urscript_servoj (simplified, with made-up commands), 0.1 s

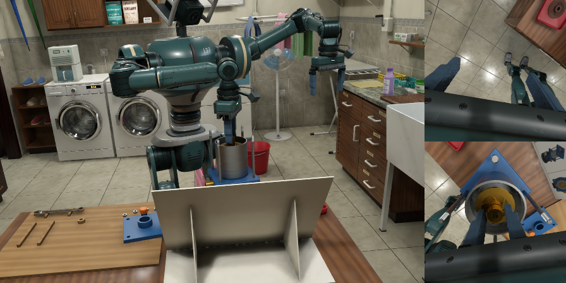R joints 91 17 -87 86 -88 93 -158, 475 -26 1091, -1 0 -100, 73 -68 -1, 31. L joints -19 115 21 106 113 -84 23, 395 406 1168, 0 0 -100, 0 -100 0, 110. Torso joints 498. Base. Camera 1474 -508 1463, -87 37 -33, 41 91 -6
right: servoj([1.5944, 0.2950, -1.5205, 1.5033, -1.5442, 1.6291, -2.7503])
right: rq_move(184)
left: servoj([-0.3285, 2.0138, 0.3651, 1.8416, 1.9769, -1.4655, 0.4018])
left: rq_move(0)
set_torso([0.498])
set_base([0.000, 0.000, 0.0000])

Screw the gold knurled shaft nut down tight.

right: servoj([1.5946, 0.2952, -1.5203, 1.5033, -1.5439, 1.6291, -2.7431])
set_base([0.000, 0.000, 0.0003])
